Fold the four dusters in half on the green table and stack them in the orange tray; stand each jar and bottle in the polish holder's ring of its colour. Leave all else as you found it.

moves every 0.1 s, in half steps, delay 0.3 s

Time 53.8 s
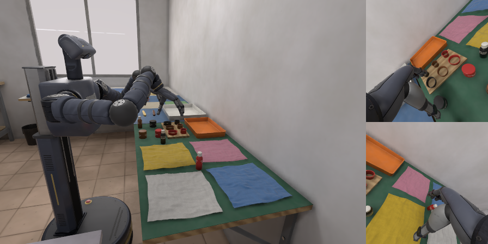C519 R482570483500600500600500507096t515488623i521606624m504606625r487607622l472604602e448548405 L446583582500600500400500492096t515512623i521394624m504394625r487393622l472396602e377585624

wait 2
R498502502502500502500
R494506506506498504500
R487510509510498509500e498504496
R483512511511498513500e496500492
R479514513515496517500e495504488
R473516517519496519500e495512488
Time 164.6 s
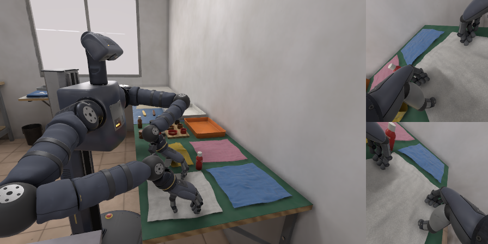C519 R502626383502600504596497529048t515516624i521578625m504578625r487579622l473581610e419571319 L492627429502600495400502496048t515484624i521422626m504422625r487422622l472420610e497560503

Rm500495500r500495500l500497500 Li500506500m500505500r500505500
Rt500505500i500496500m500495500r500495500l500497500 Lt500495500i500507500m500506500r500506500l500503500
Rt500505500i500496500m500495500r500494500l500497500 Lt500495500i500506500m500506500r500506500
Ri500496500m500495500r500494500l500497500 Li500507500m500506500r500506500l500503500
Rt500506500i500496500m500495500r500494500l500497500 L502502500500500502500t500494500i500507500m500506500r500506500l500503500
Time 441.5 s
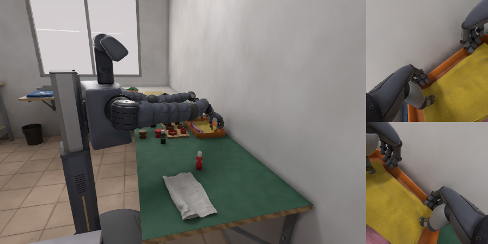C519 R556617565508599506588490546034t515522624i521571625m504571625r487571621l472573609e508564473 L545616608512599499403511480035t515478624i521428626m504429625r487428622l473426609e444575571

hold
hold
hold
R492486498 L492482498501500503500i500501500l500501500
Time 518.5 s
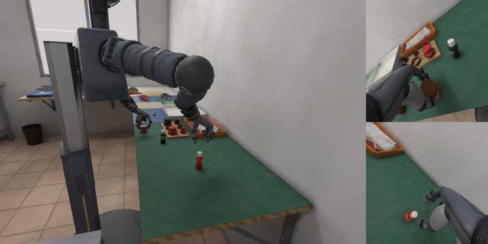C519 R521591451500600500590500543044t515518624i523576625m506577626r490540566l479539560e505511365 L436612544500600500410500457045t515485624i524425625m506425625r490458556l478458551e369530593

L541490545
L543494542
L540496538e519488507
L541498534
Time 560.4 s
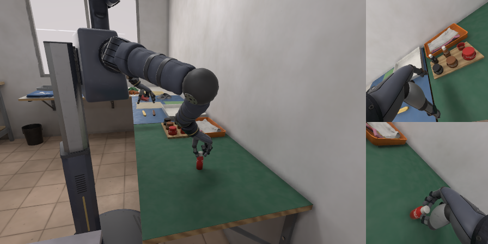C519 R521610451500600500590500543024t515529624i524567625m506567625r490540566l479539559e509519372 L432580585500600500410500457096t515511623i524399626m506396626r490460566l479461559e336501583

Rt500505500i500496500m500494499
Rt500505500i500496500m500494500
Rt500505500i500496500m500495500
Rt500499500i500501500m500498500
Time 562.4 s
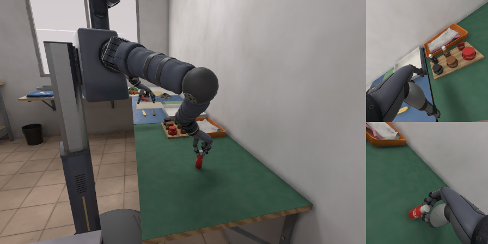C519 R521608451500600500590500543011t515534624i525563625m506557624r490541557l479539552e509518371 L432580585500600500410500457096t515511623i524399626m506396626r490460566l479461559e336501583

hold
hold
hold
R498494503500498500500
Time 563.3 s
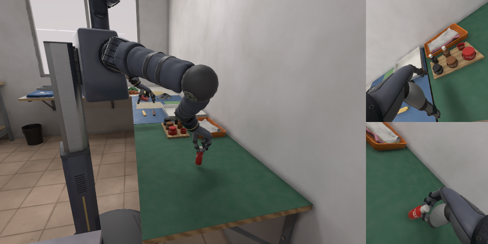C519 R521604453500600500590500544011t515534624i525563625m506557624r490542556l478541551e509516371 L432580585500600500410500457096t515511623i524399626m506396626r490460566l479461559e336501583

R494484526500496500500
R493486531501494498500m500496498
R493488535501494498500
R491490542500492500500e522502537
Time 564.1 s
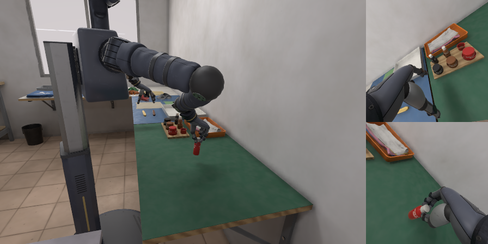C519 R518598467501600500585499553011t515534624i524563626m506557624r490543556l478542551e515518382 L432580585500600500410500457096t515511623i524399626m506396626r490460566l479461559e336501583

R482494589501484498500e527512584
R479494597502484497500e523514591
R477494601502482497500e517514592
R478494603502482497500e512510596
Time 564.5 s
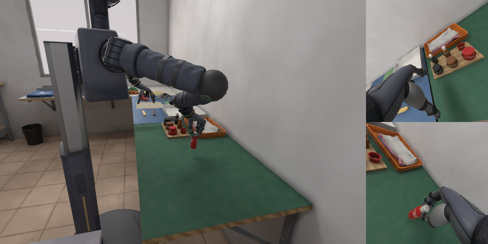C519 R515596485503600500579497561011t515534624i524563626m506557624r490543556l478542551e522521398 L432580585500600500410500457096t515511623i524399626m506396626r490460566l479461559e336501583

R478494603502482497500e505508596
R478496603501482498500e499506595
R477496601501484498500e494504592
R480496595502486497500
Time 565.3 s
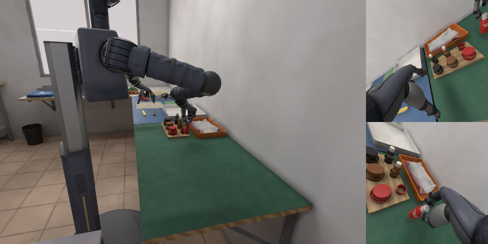C519 R505595532507600503560493580011t515534624i524563626m506557624r490543556l478542551e522525439 L432580585500600500410500457096t515511623i524399626m506396626r490460566l479461559e336501583

R490498552
R491500542500498500500
R493502531
R494504526
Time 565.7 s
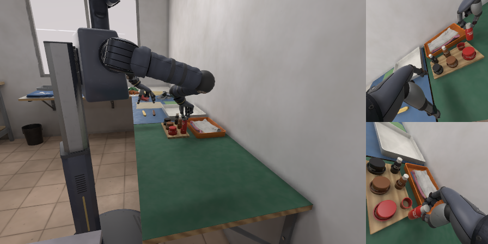C519 R502595545508600503557493582011t515534624i523563626m506557625r490543556l478542551e518525451 L432580585500600500410500457096t515511623i524399626m506396626r490460566l479461559e336501583

R496506523
R498508520
R497508517
R496508514
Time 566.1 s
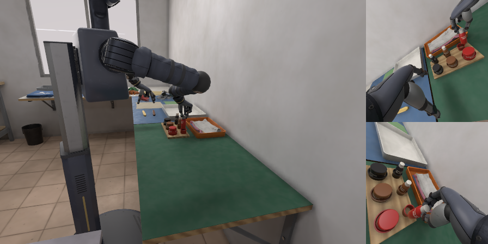C519 R501596550508600503556493582011t515534624i523563626m506557625r490543556l478542551e515527457 L432580585500600500410500457096t515511623i524399626m506396626r490460566l479461559e336501583

R496508511
R498506508e495498509
R501504503
hold
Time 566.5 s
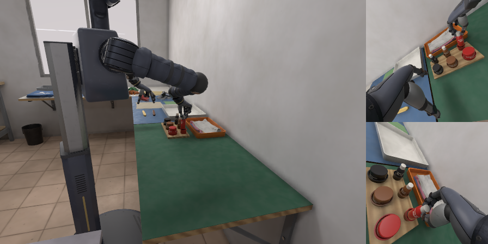C519 R500598554508600503556493582011t515534624i523563626m506557625r490543556l478542551e513528460 L432580585500600500410500457096t515511623i524399626m506396626r490460566l479461559e336501583

hold
hold
R501500498501500498500
R501500498502500497500
R502502497503500495500
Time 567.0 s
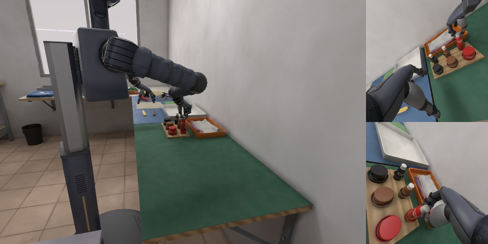C519 R501598554508600503556493582011t515534624i523563626m506557625r490543556l478542551e513528460 L432580585500600500410500457096t515511623i524399626m506396626r490460566l479461559e336500583

R502504497t501517494i498486494m500497499
R501506498
R501508498
R500510500
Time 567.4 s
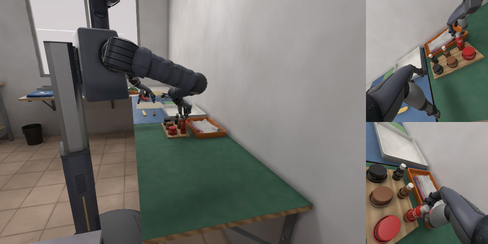C519 R501599554510599505556490582011t515534624i523563626m506557625r490543556l478542551e513529460 L432580585500600500410500457096t515511623i524399626m506396626r490460566l479461559e336500583

R500512500
R498514499
R498516499
R500516500
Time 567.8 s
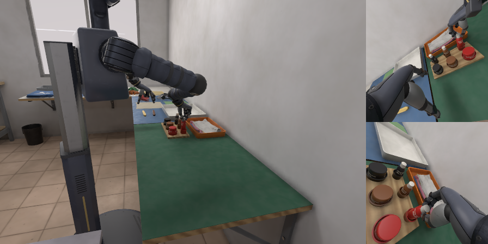C519 R501601554511599505556490582011t515534624i524563625m506557625r490543556l478542551e512530460 L432580585500600500410500457096t515511623i524399626m506396626r490460566l479461559e336500583

R500514500
R500514500
R500512500
R500508500
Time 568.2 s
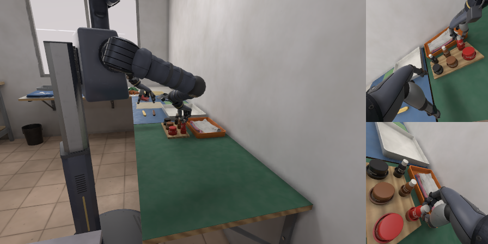C519 R501605554510599505556490582011t515534624i524563625m506557625r490543556l478542551e511532460 L432580585500600500410500457096t515511623i524399626m506396626r490460566l479461559e336500583

hold
hold
R499502497t501508498i499493498m500498500
R499500497t501500500i500499500m500499500
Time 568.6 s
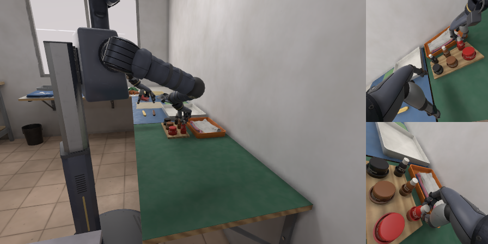C519 R501606554511599505556490582011t515534624i524563625m506557625r490543556l478542551e511533460 L432580585500600500410500457096t515511623i524399626m506396626r490460566l479461559e336500583

Rt500498500i500502500m500502500
Rt500498500i500503500m500503500
Rt500497500i500504500m500505500
Rt500492500i500508500m500512500r500499502l500499501
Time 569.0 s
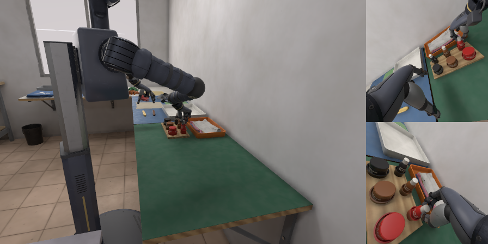C519 R501606554511599505556490582014t515532624i524564625m506557625r490543556l478542551e511533460 L432580585500600500410500457096t515511623i524399626m506396626r490460566l479461559e336500583

Rt500487500i499513500m500516500r500497503l501498505
R500498500i499510500r500498506l500499503
R500488500t500492500i500504500r500499504l501498506e505488503
R500476500i500499500r500500503e508482502
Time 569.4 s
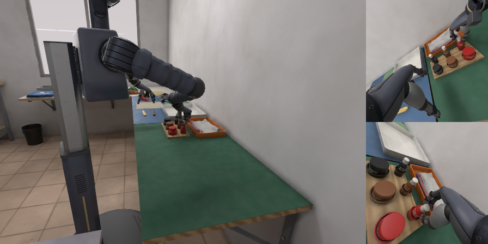C519 R501606554510599505556490582031t515525624i524572625m506569625r490541557l478541552e511533460 L432580585500600500410500457096t515511623i524399626m506396626r490460566l479461559e336500583

R500474500r500500502e507484500
R500474500r500500502l500500502e505486499
R500474500r500500502e507484500
R500470500t500498500i500502500m500503500r500500502
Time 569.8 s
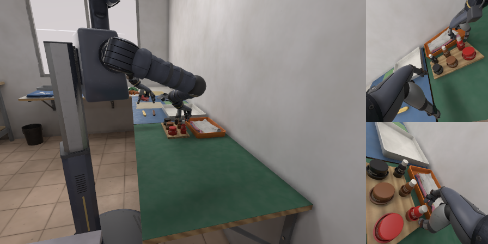C519 R501602554510599505556490582044t515517624i524576625m506576625r490540562l479539558e512530460 L432580585500600500410500457096t515511623i524399626m506396626r490460566l479461559e336501583

R500464493r500500502
R500460488t500496500i500504500m500504500r500500502
R498460480t500496500i500504500m500504500
R495462474t500496500i500504500
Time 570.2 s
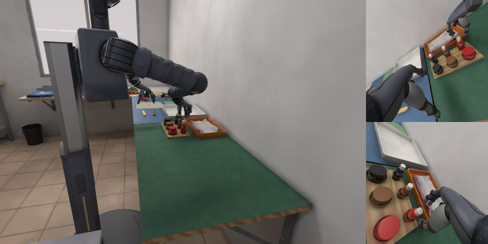C519 R501596553511599505556490582047t515516624i524577625m506578625r490540565l478539559e514527459 L432580585500600500410500457096t515511623i524399626m506396626r490460566l479461559e336501583

R496466467t500494500i500506500m500506500
R495468465t500497500i500503500m500503500e517478475
R494472459498504503500t500493500i500507500m500507500e516480473
R493474454497506505500t500497500i500503500m500503500e516484470
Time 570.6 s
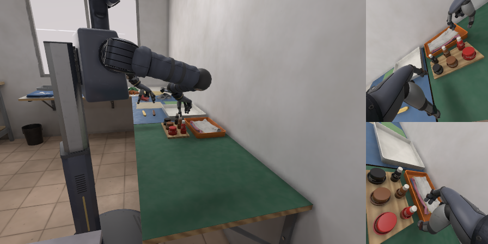C519 R500587548511599505556490582056t515511624i524582625m506582625r490540566l478539559e518523454 L432580585500600500410500457096t515511623i524399626m506396626r490460566l479461559e336501583

R493478449497508505500t500491500i500509500m500509500e515488467
R492480447499510506500t500497500i500503500m500503500e514490464
R493482445499510506500t500490500i500509500m500509500e514492462
R494484443496510507500t500496500i500503500m500503500e513490463
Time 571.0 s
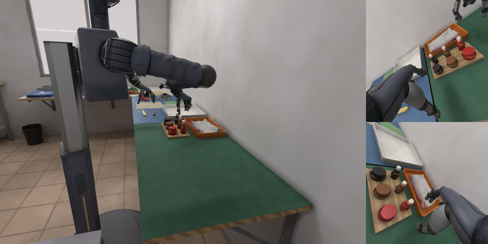C519 R499581538508600503560493580068t515505624i524588626m506588625r490540566l478539559e521519448 L432580585500600500410500457096t515511623i524399626m506396626r490460566l479461559e336501583

R493488445496510507500t500491500i500509500m500509500
R493490449497508505500t500496500i500504500m500504500
R494494452497508505500t500492499i500508499m500509500
R494496459497508505500
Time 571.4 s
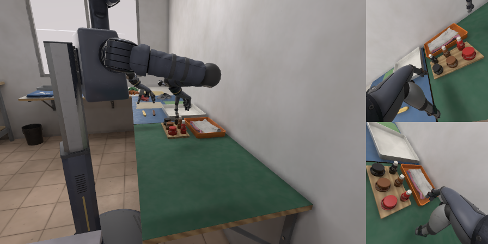C519 R497578525503600501566497575084t515497624i524596626m506596625r490540566l478539559e524517439 L432580585500600500410500457096t515511623i524399626m506396626r490460566l479461559e336501583

R496498476m500504500
hold
R500500500 L500500500
R500500500499500502500
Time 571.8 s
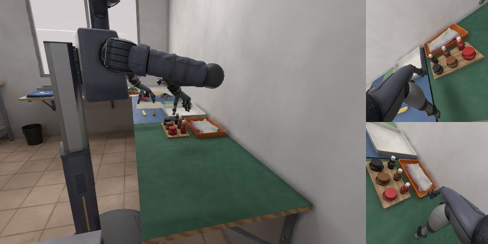C519 R496577517500600500570500572096t515489623i524604625m507604625r490540566l478539559e525517433 L432580585500600500410500457096t515511623i524399626m506396626r490460566l479461559e336501583

hold
hold
hold
hold
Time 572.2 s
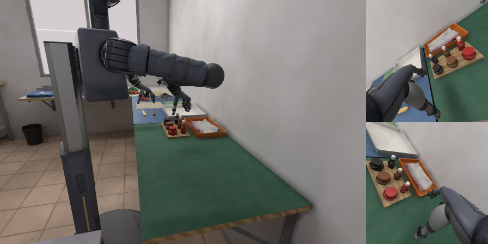C519 R495577517499600499570501572096t515489623i524604625m507604625r490540566l478539559e525517433 L432580585500600500410500457096t515511623i524399626m506396626r490460566l479461559e336501583

hold
hold
R500500500
hold
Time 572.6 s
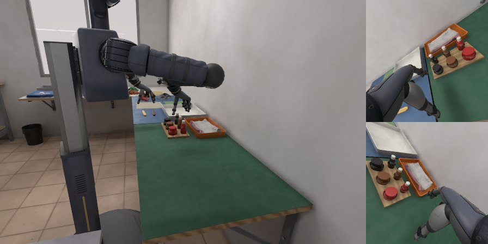C519 R496577517499600500570501572096t515489623i524604625m507604625r490540566l478539559e525517433 L432580585500600500410500457096t515511623i524399626m506396626r490460566l479461559e336501583

hold
hold
hold
hold
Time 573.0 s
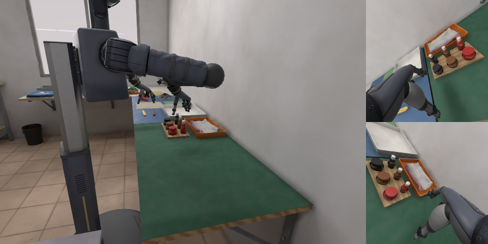C519 R496577517499600500570501572096t515489623i524604625m507604625r490540566l478539559e525517433 L432580585500600500410500457096t515511623i524399626m506396626r490460566l479461559e336501583

done
